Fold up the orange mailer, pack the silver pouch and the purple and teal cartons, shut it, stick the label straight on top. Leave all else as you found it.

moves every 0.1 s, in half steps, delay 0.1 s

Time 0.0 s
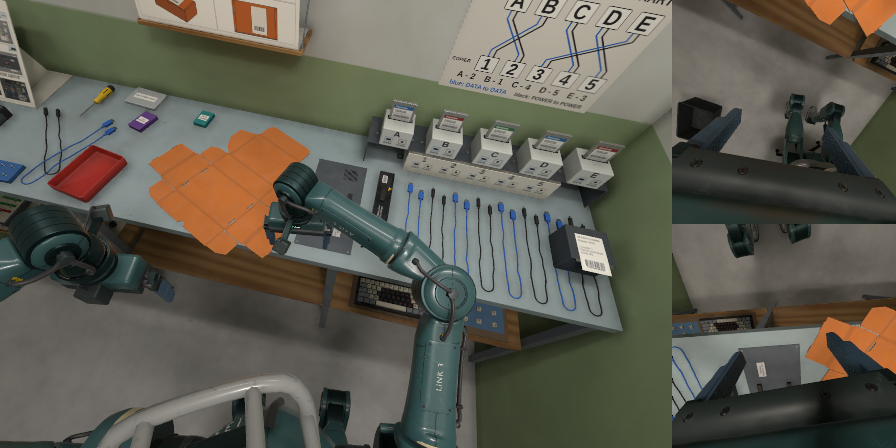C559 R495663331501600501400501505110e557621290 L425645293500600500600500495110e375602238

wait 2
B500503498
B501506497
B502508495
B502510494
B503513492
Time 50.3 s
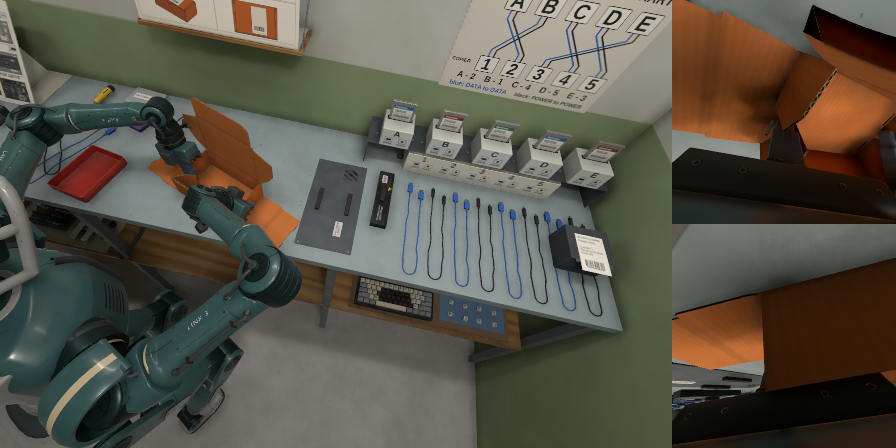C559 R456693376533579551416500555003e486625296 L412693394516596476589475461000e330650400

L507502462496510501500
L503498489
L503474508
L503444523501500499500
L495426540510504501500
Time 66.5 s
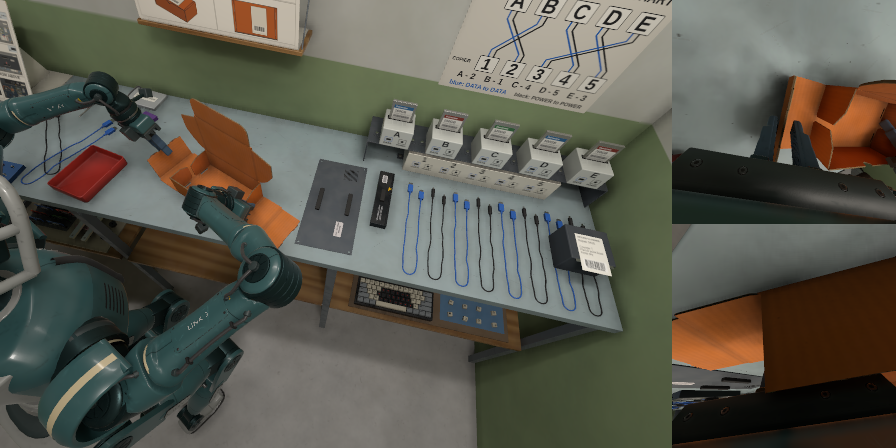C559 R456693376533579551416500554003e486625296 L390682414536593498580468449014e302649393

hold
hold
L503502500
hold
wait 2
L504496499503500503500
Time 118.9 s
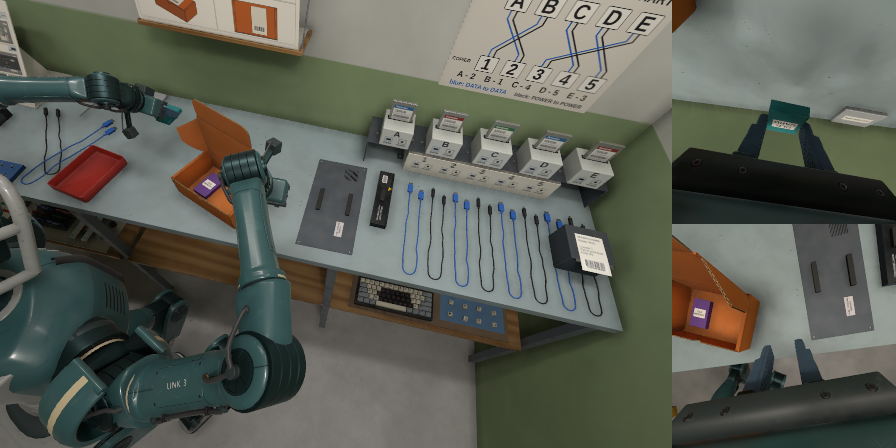C559 R476654353505593537599500486030e489608259 L388667433521578559406500533043e303624387

L471502410497506503500
L488502421494506503500
L509504431494508503500
L530502435494512503500
L552502436493514504500
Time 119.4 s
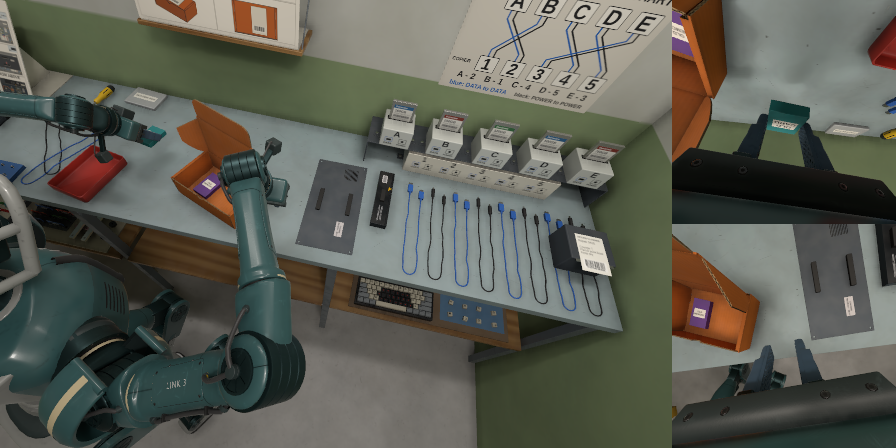C559 R476654353505593537599500486030e489608259 L387667412523580555408499540043e300623385

L572502438493514501500e568456508
L590504443493512501500e588452508
L603502447493512501500e603458506
L617502449493514501500e616466505
L617502455496514501500e616476499
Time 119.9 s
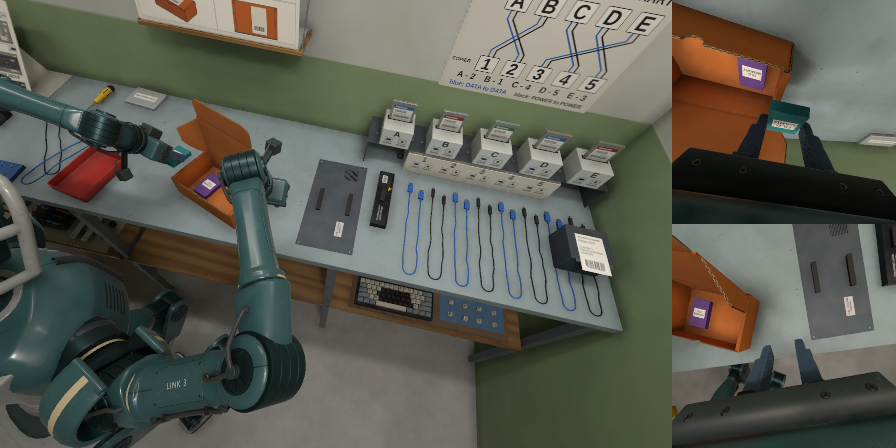C559 R476653353505593537599500486030e489608259 L413667396527584547414499551043e326611387

L575502472497508500500
L525500491
hold
hold
hold
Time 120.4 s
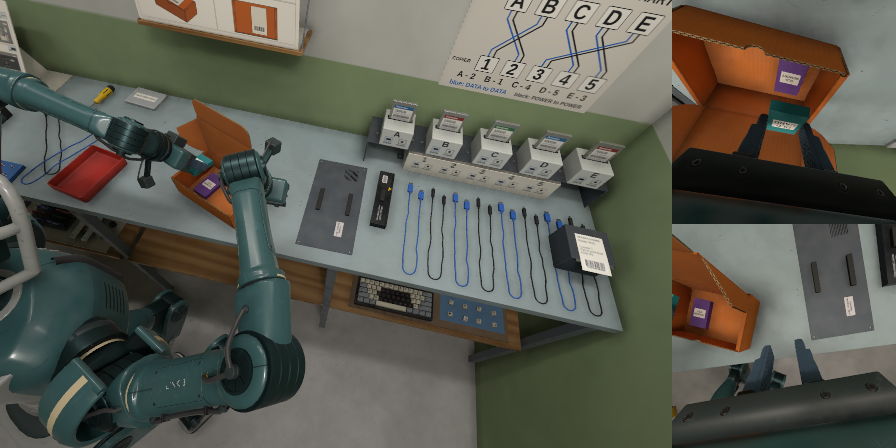C559 R476654353505593537599500486030e489608259 L422668393529585545416500554043e335610386

hold
L499500501
L497500503
hold
hold
hold
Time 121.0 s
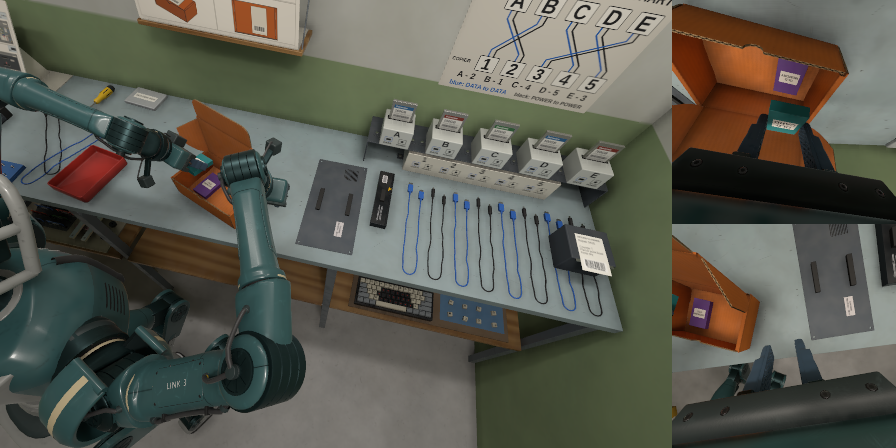C559 R476654353505593537599500486030e489608259 L422668393529585545416500554043e335610386

L503526506
L506550511
L504562510
L500560503
L501554499
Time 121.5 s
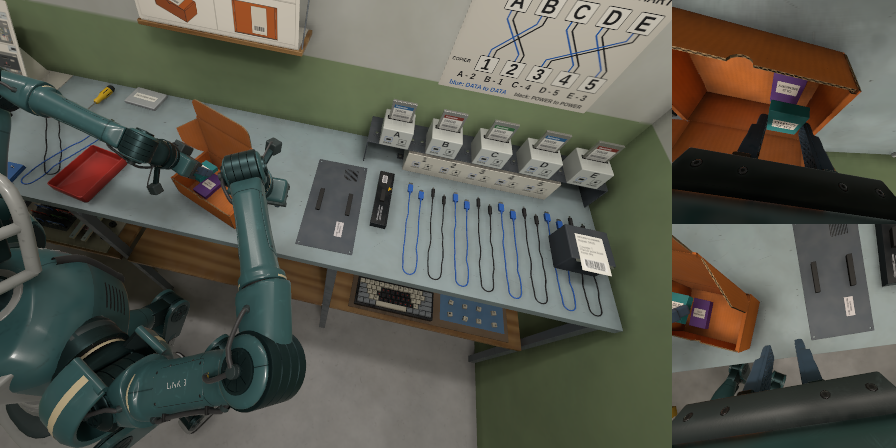C559 R476654353505593537599500486030e489608259 L423680395528585545416500554043e338615389

L501544499e511512506
L499534499e509508503
L499526499e506508506
L500516500e504506504
hold
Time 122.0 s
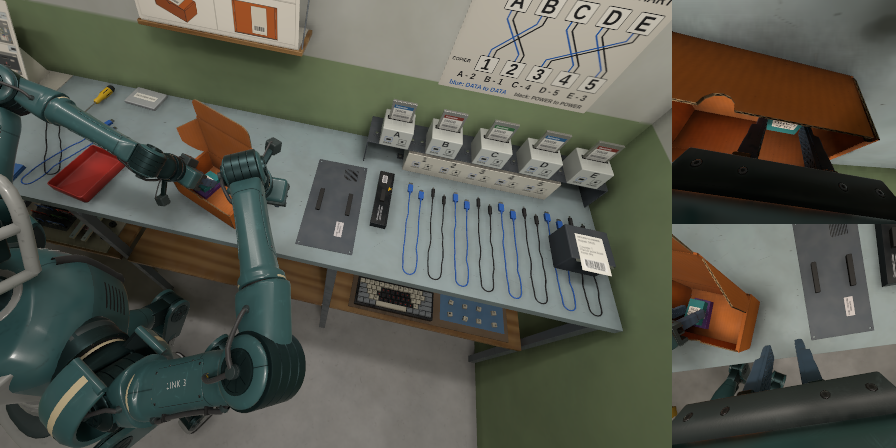C559 R476653353505593537599500486030e489608259 L423688395529584545416500554043e340617391

hold
hold
L500500500500500500500
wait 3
L500500500500500500510
L500500500500500500509
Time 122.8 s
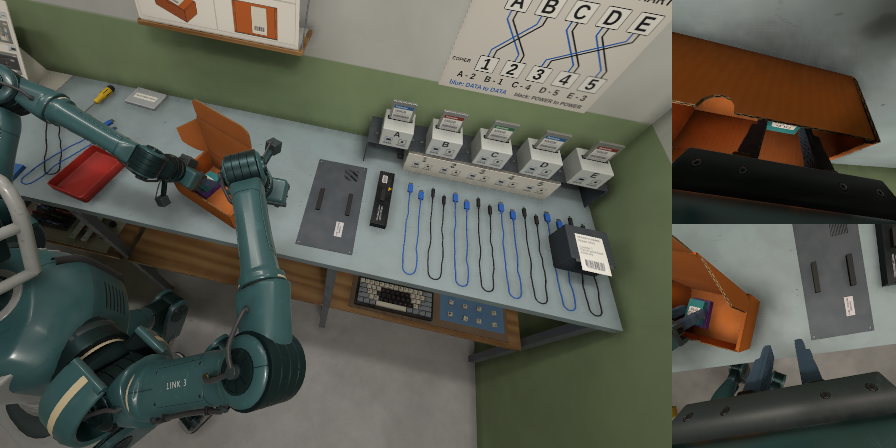C559 R476654353505593537599500486030e489608259 L423688395529584546416500554043e340617391

hold
hold
hold
L500478500499500501500
L500448500
L496424493
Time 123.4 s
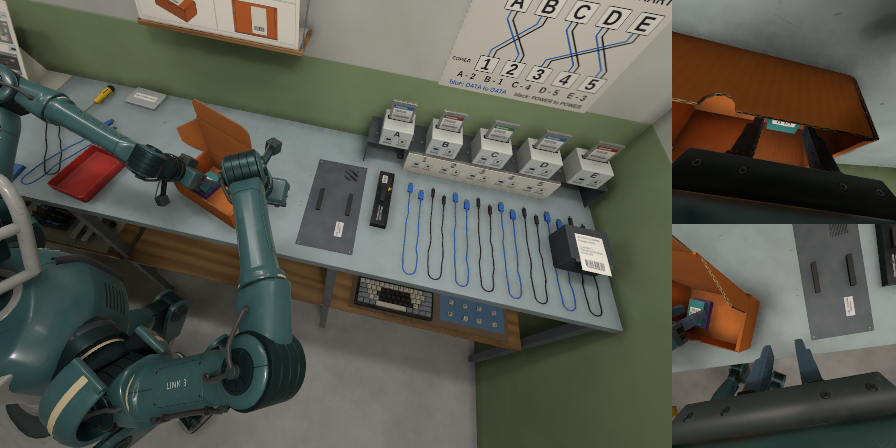C559 R476654353505593537599500486030e489608259 L423685395528585545416500554052e339615390

L489416486
L489442486
L496478493
hold
hold
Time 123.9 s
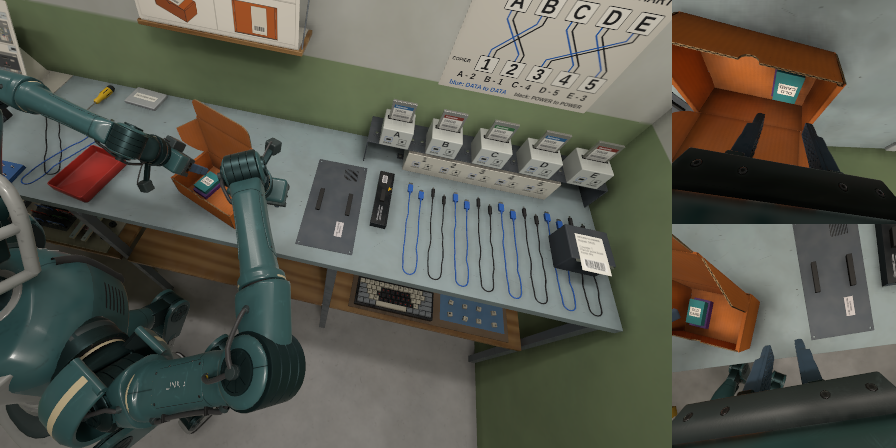C559 R476654353505593537599500486030e489608259 L421671392529585545416500554052e335611387

hold
hold
L446488523500488500512e449496495
L393474546503478500500e398502493
L375468556504474499500e383514491
L382474558504474501500e392524490
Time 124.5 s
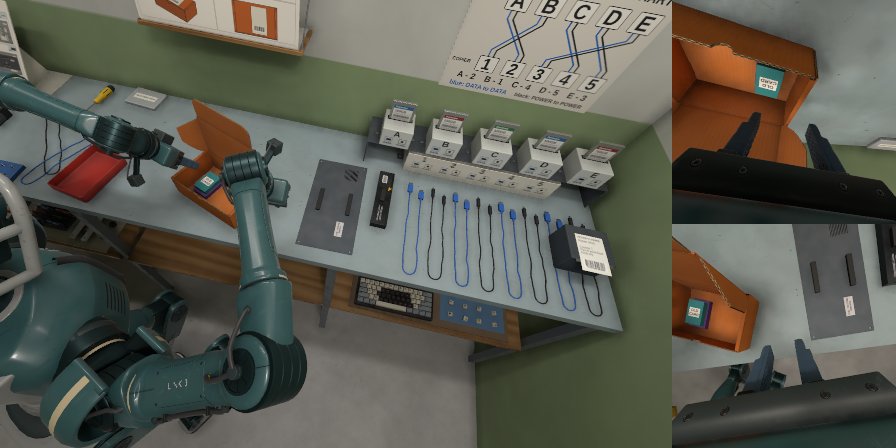C559 R476653353505593537599500486030e489608259 L406667398524584549411500545064e318612386

L387480563504474501500e404534487
L395484568504474501500e415540487
L402486572504474501500e429540487
L409488576504474501500e443538486
L419490577504474501500e457534489
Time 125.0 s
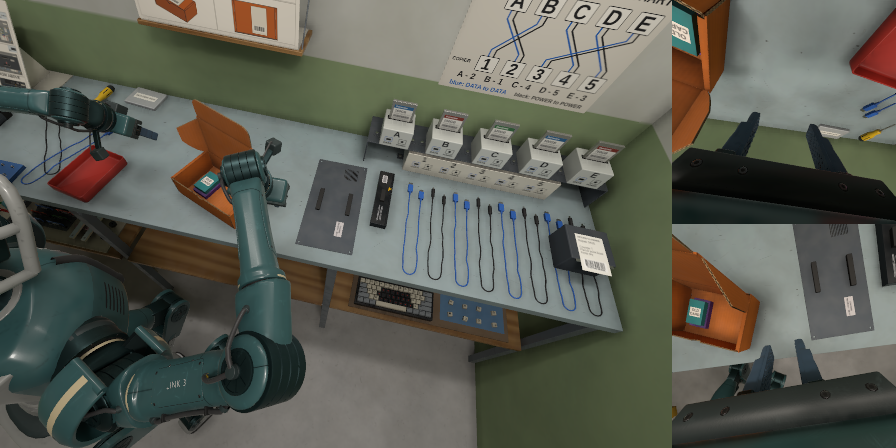C559 R476654353505593537599500486030e489608259 L380663414513582555403499525064e298621383

L426492579504474501500e472536497
L436496580504476501500e484534504
L446498584504478501500
L454502587506482500500
L458506591504486499500
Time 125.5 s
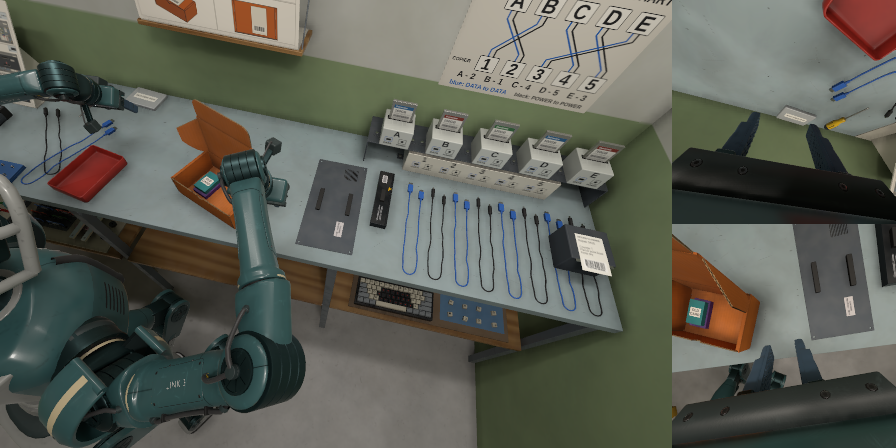C559 R476654353505593537599500486030e489608259 L360661439499580559400498501064e291630383

L463512598504488499500
L469518604506490500500
L473522611506490500500e533494518
L477526615506490500500e543492522
L486530618507490499500e561496532
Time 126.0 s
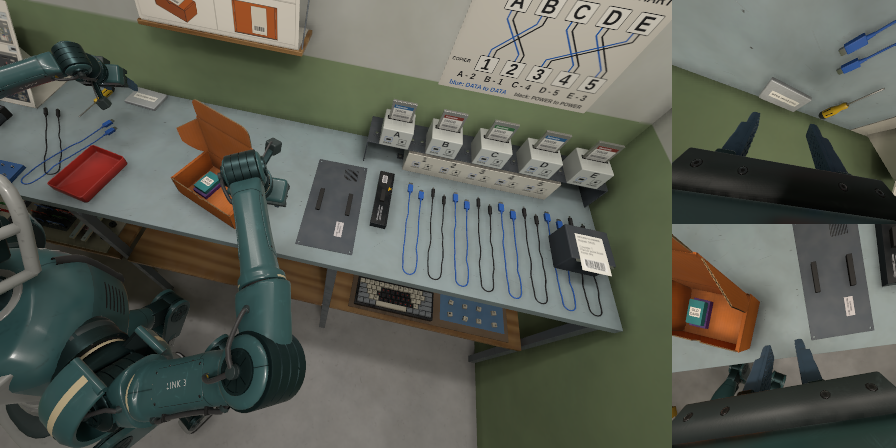C559 R476654353505593537599500486030e489608259 L350666467492578561401499489064e298631387

L493532613506490497500
L499520569
L503504523
L503496503
hold
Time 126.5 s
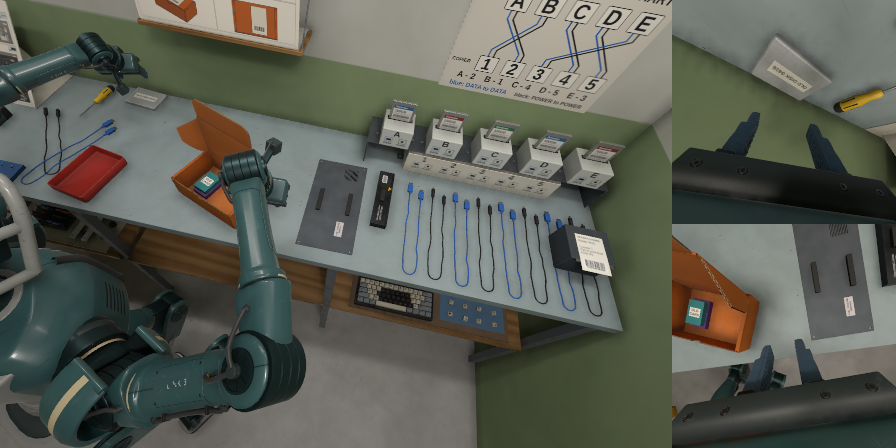C559 R476654353505593537599500486030e489608259 L348671486489577563401500483064e308631392

L501506501
L499532507
L496558513e502530510
L494564514e502532510
L496556510e503524508
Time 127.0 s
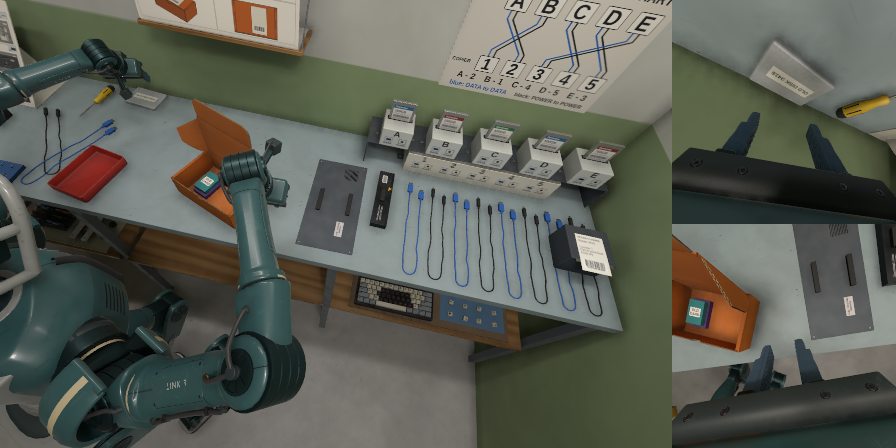C559 R476654353505593537599500486030e489608259 L347680488489577563401500483064e309636394

L497546506
L500542503
L500534500
L500526500
L500516500
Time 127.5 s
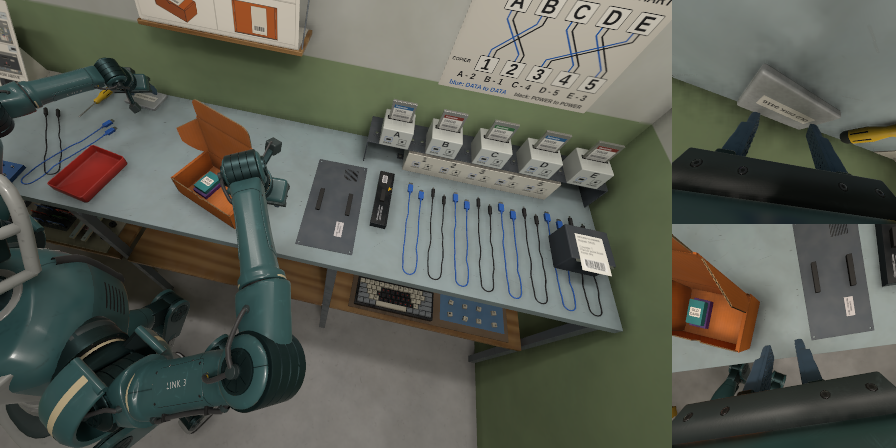C559 R476654353505593537599500486030e489608259 L347691489489576564401500483064e309640394

hold
hold
L501506490499504501500
L504510479499508501500
L503510475499512501500
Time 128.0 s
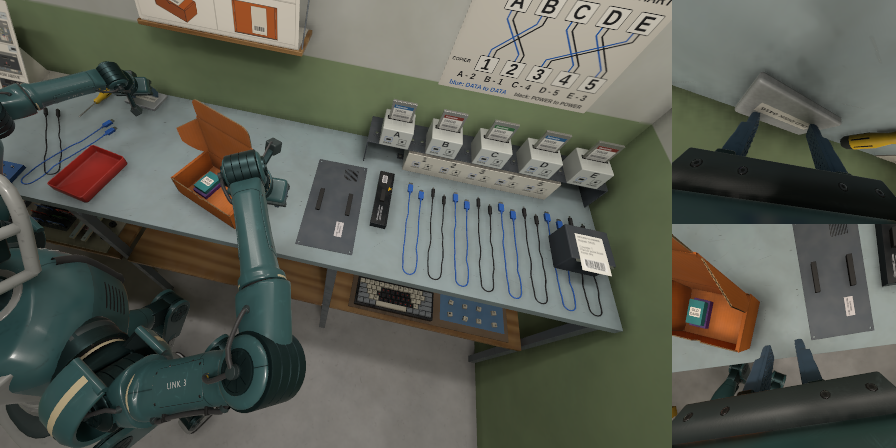C559 R476654353505593537599500486030e489608259 L347692488490576564401500484064e308640394

L504510476499514501500
L504510476499518501500
L504510473497520503500
L504510473497522503500
L505510474497524503500
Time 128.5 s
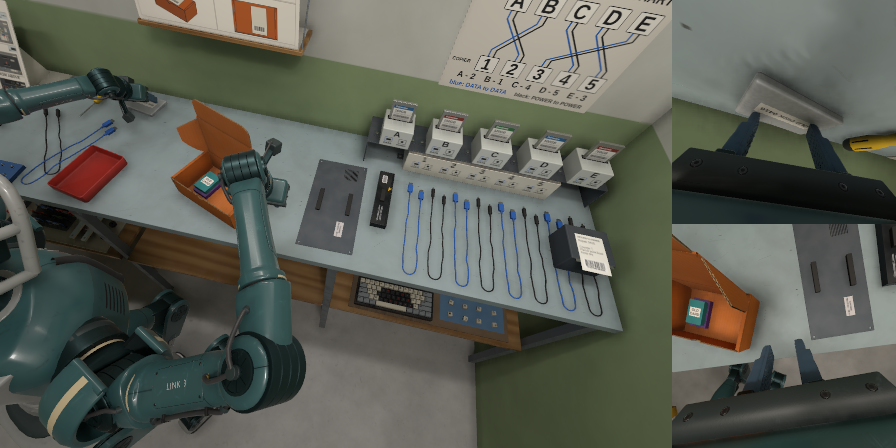C559 R476654353505593537599500486030e489608259 L349692481501576565400501500064e298642390

L504510473497526503500
L504510473497528503500
L503510475497530503500
L503510475497530503500
L504510473496532504500
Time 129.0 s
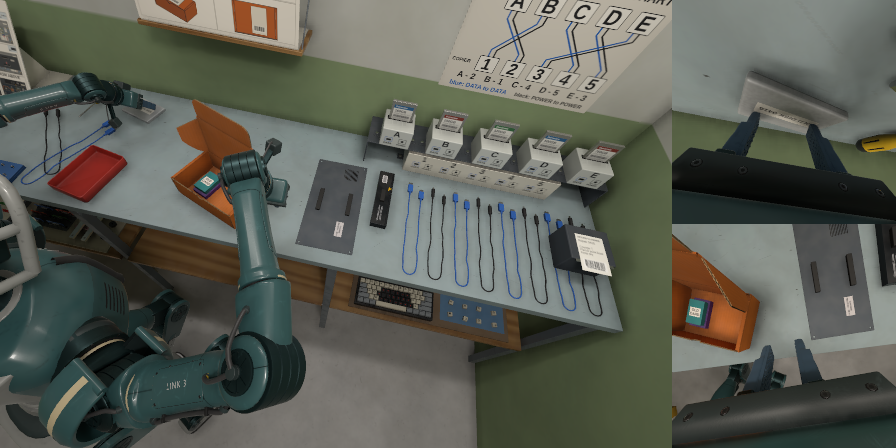C559 R476654353505593537599500486030e489608259 L350692474517575563403501525064e289645385

L505510474496534504500
L505510474497534503500
L504510473497532503500
L501510482499522501500
L500510494
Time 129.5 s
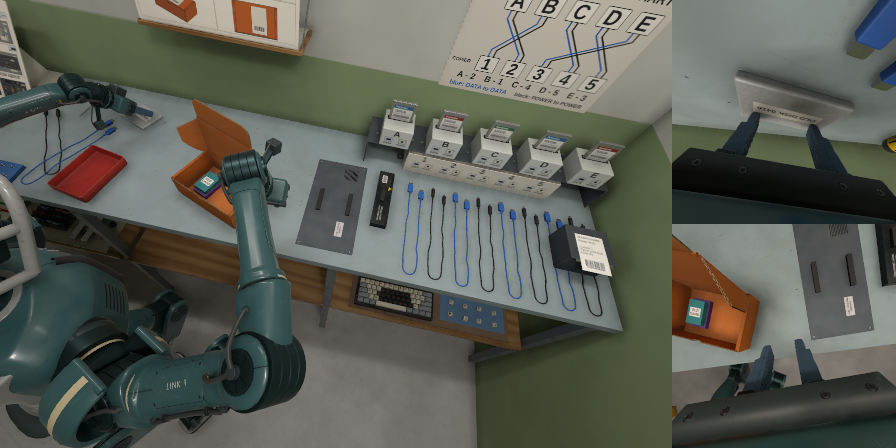C559 R476654353505593537599500486030e489608259 L352692468534576556415501552064e284648381

L499510499499502504500
hold
hold
L497468500497496503540
L497432500494486503540e509474503
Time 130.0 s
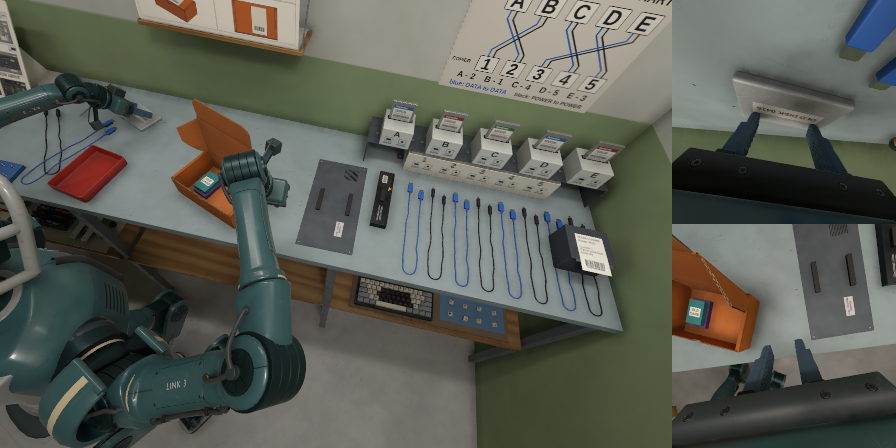C559 R476654353505593537599500486030e489608259 L352692467534576555415500553065e284647381

L497430500493468499538
L494456500490454499500
L494474500487446499500
L496476499487444496500
L499478496487446496500
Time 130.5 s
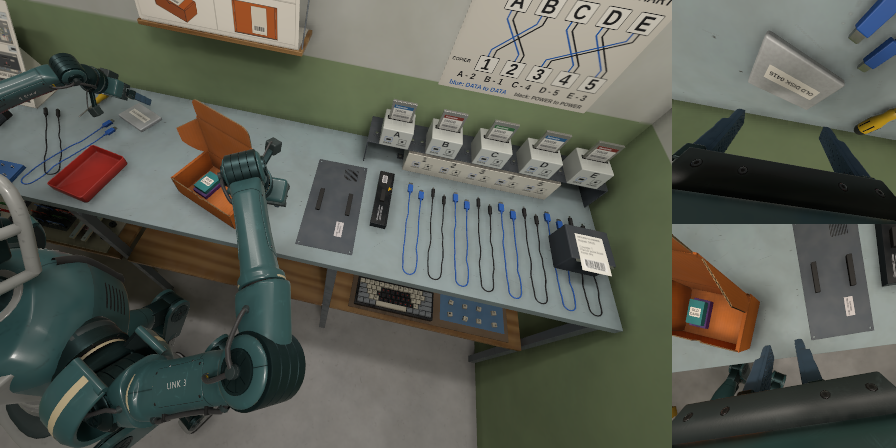C559 R476654353505593537599500486030e489608259 L351678467515581556402505518108e291639385

L499482496487446499500
L500486494487444499500
L500488492487444496500
L503490489487446496500
L503492489486446497500e554472516
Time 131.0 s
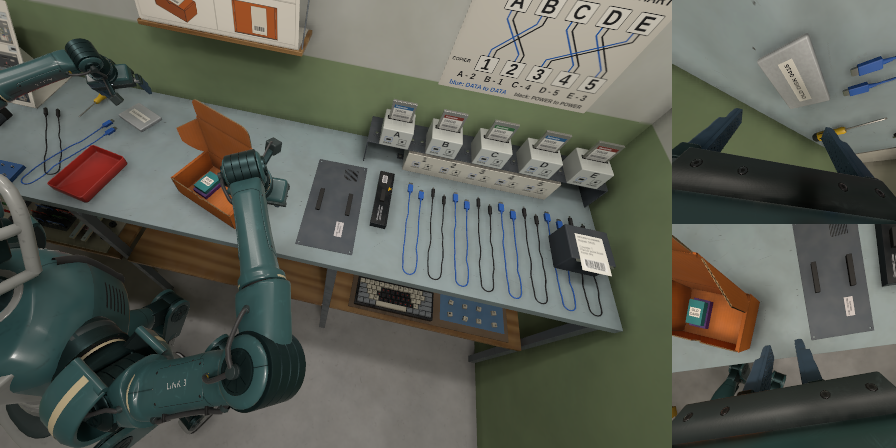C559 R476654353505593537599500486030e489608259 L350674465490588546407507465108e303632390

L506494489487446499500
L507496487489446497500
L507500484487446496500
L507500484486450497500
L506500491492470500500
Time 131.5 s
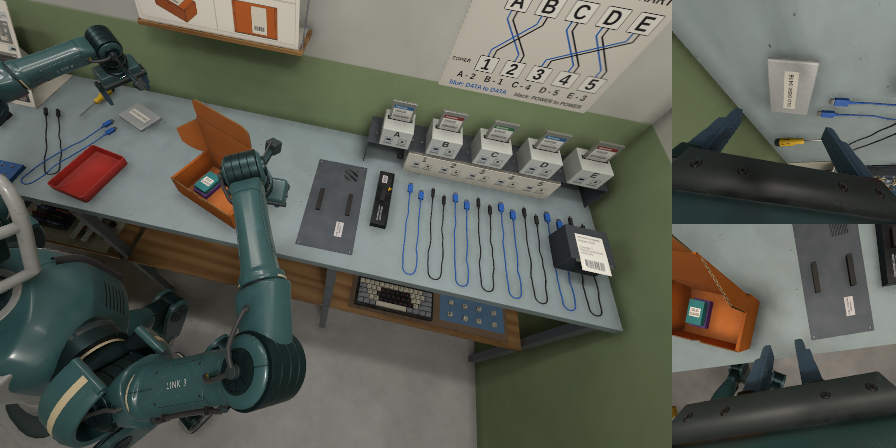C559 R476654353505593537599500486030e489608259 L352672462474593524437502423108e318628394

hold
hold
L500532503500500500500
L500564503
L500570503
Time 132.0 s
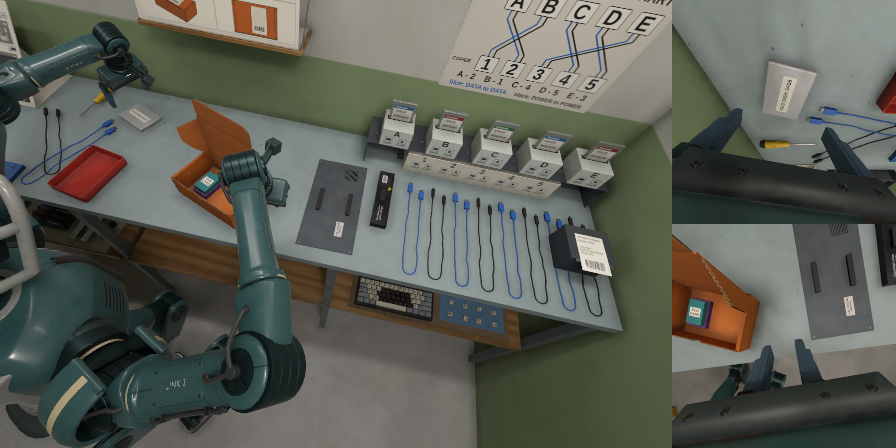C559 R476654353505593537599500486030e489608259 L352675461471594519444500417108e320629395

L501558501501500499500
L501548501
L499542501
L496534501
L496526501
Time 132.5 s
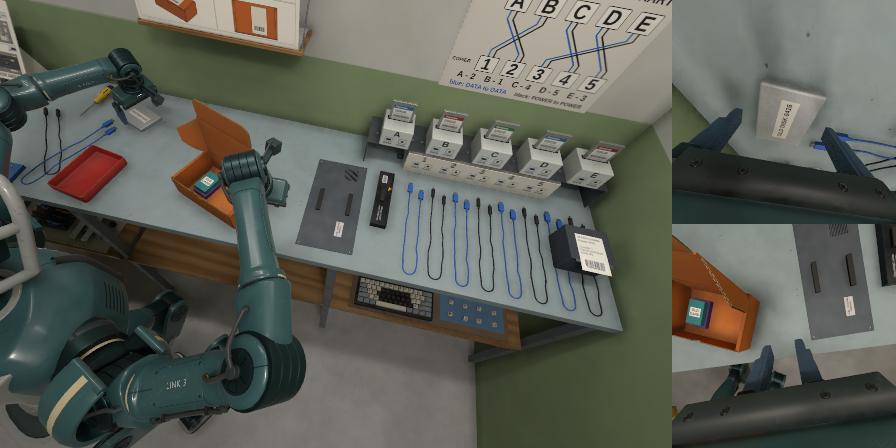C559 R476654353505593537599500486030e489608259 L352691462471594519444500417108e318636396

L497516500
hold
hold
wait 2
L501500501500500500460
L501500501500500500460
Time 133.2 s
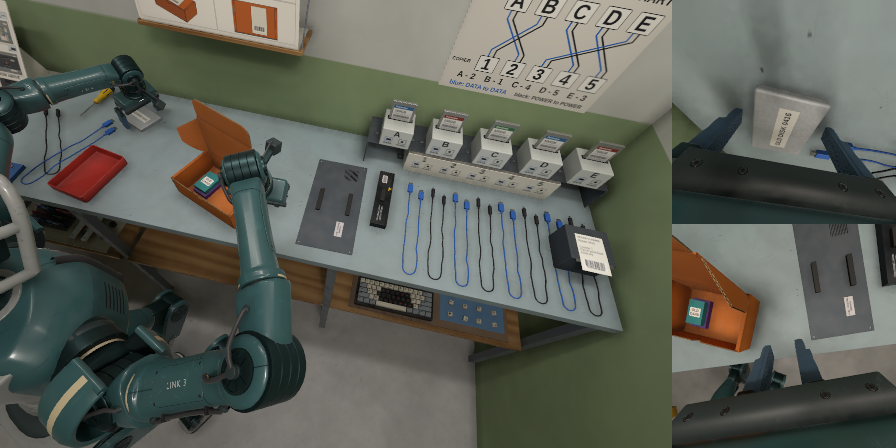C559 R476654353505593537599500486030e489608259 L352694462472594519444500417108e317637396

L500500500500500500460
L500500500500500500460
L500500500500500500460
L500500500500500500490
L500500500500500500490
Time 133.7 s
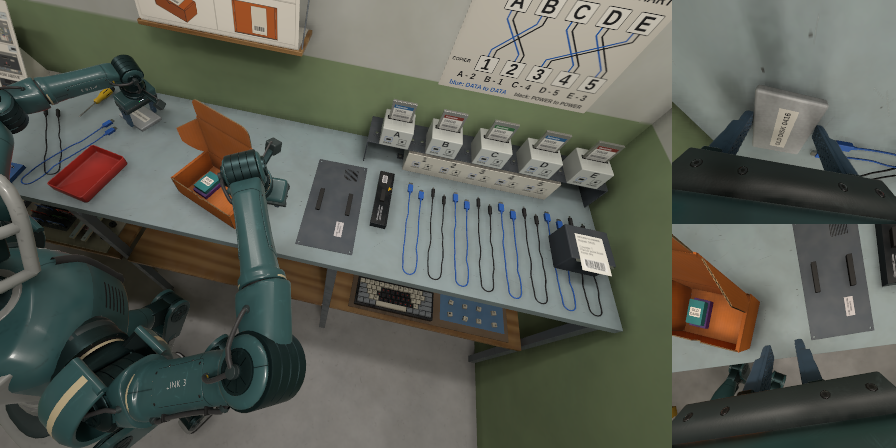C559 R476654353505593537599500486030e489608259 L352694462472594520444500417078e318637396

L500500500500500500490
L500500500500500500490
hold
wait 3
L500454500e504478496
L501406499e510460493
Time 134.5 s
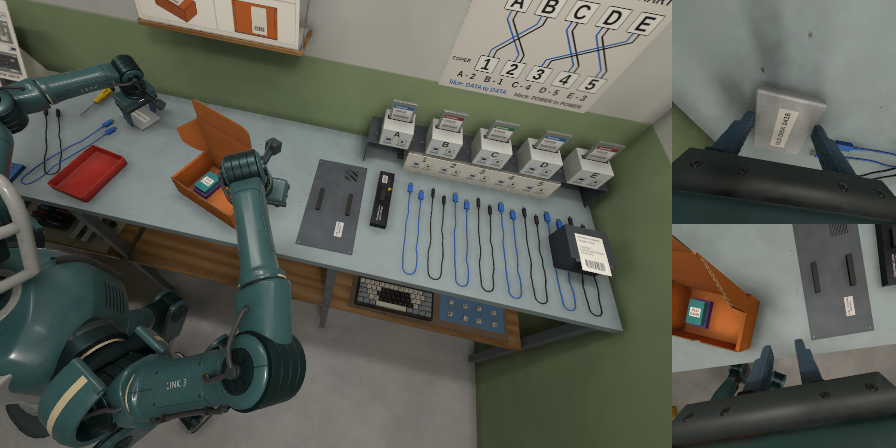C559 R476654353505593537599500486030e489608259 L352691462472594519444500417078e318635396

L508378494e518450490
L513384490
L518418484499508501500
L524462476497520500500
L529490462499532499500
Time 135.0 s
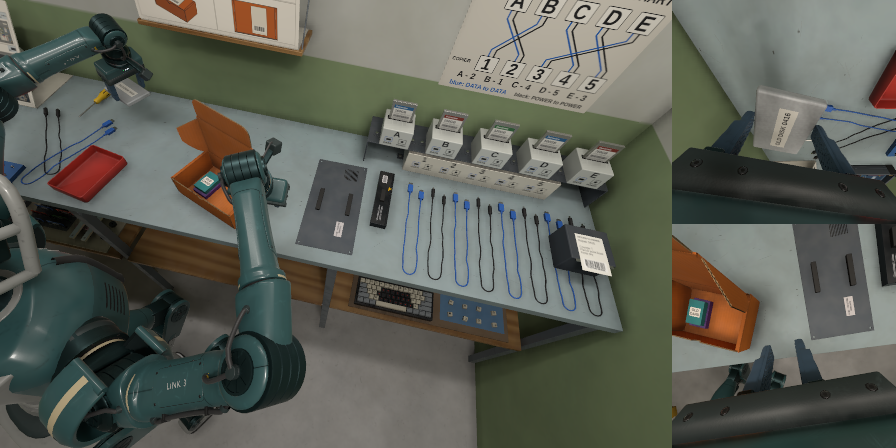C559 R476654353505593537599500486030e489608259 L356666458473594521438500422078e320625393

L533498443499540499500
L539500423497542497500
L546502408496542499500
L550504395496544499500
L554504385496544499500
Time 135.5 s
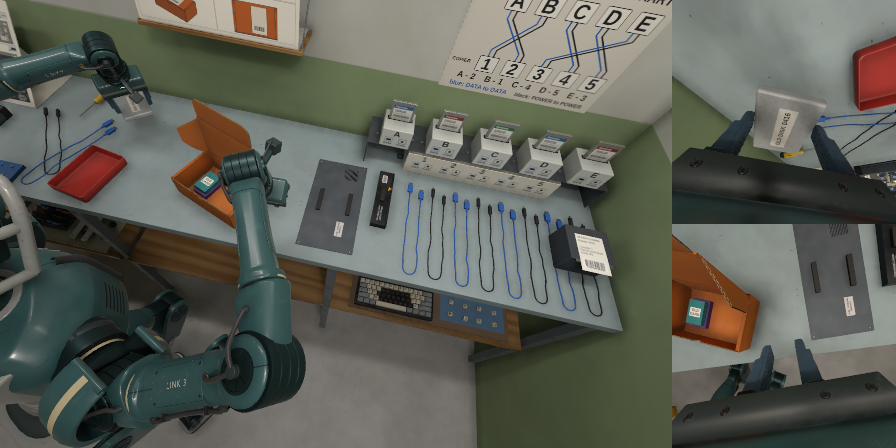C559 R476654353505593537599500486030e489608259 L368667436485595528412500452078e309625390

L558502381496544499500e491488492
L562504382496544499500e506482494
L567504386496542499500e520482500
L570504392496542499500e533482504
L573506403496544499500e544480504
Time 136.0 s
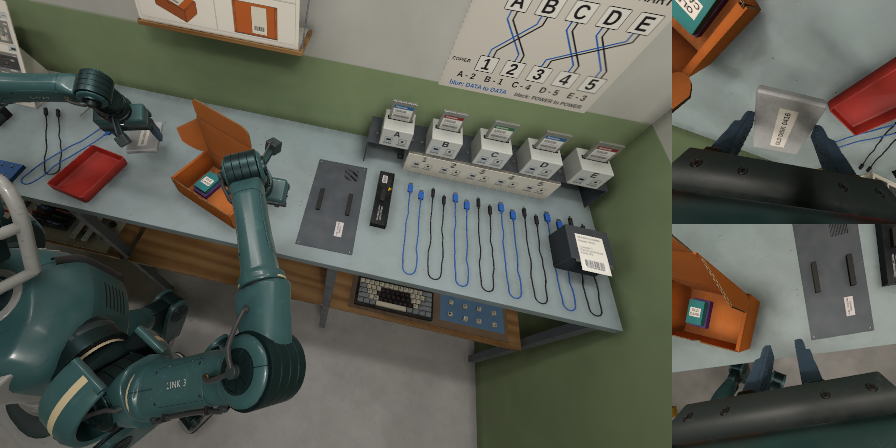C559 R476654353505593537599500486030e489608259 L385667405498596529400500492078e312621389

L576506417496544499500e551480505
L579504434497540497500e559482505
L582502448500536497500
L589502458501532499500
L596502462504528499500
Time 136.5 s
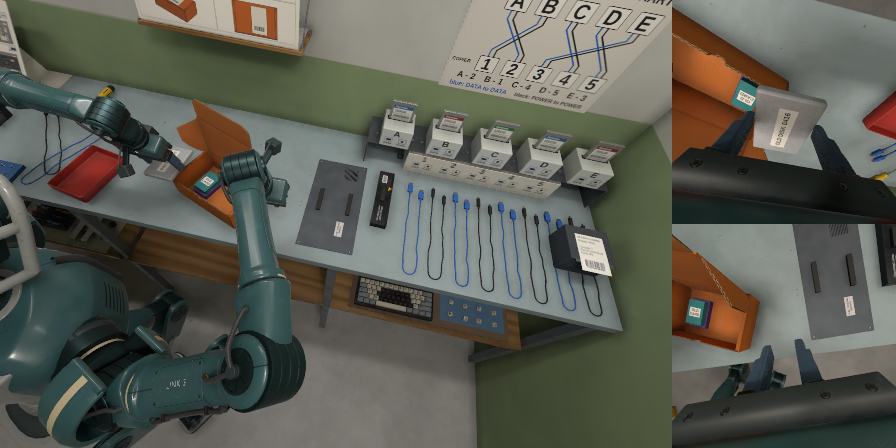C559 R476654353505593537599500486030e489608259 L407668388509596528404501528078e330616390

L601502465504528499500
L607500471504528499500
L613502476506528497500e595496481
L607502482506526497500e587500476
L568500491504516499500
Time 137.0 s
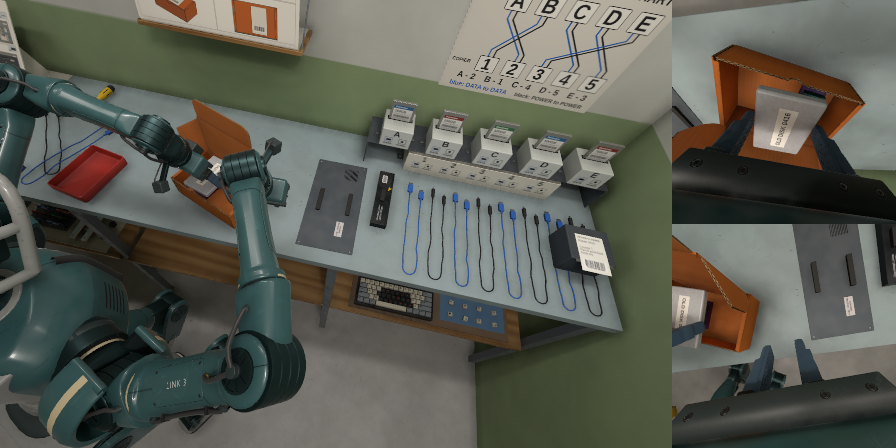C559 R476654353505593537599500486030e489608259 L436668380517594529414500552078e355615386

L523498500501506499500
L501498501
hold
hold
hold
L504528507
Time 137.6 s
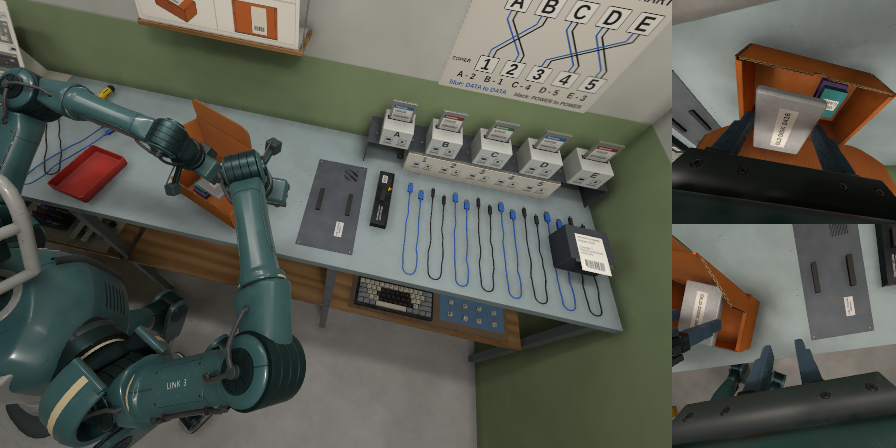C559 R476654353505593537599500486030e489608259 L439668380518594529416500554078e358616386

L511556511
L509570508
L503568503
L500562500
L500554500
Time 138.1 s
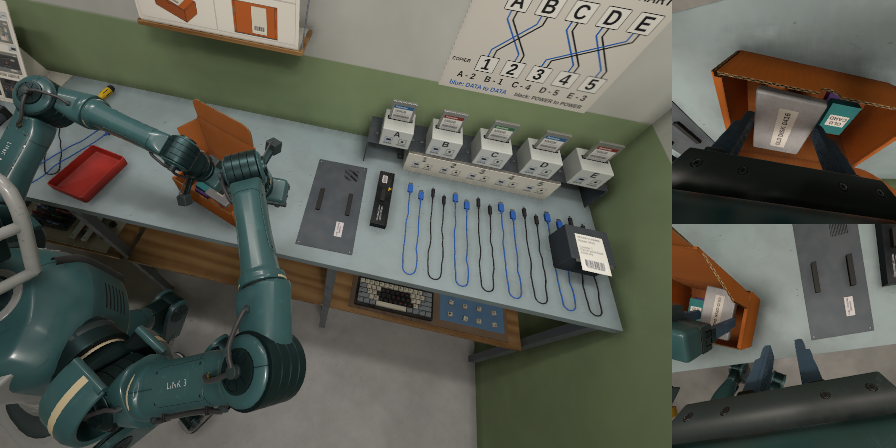C559 R476654353505593537599500486030e489608259 L440684382518594529416500554078e361623389

L500544500
L500530500
L500516500
hold
hold
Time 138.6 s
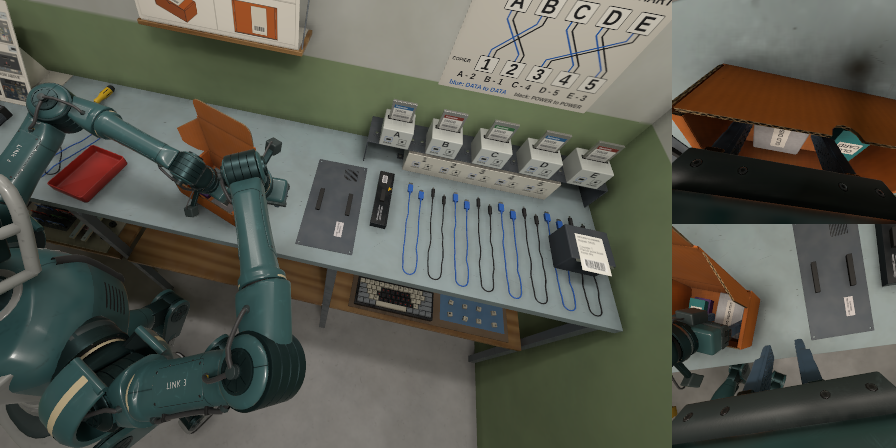C559 R476654353505593537599500486030e489608259 L440693382518594529416500554078e362627390

hold
hold
L499502499499500501511
hold
hold
hold
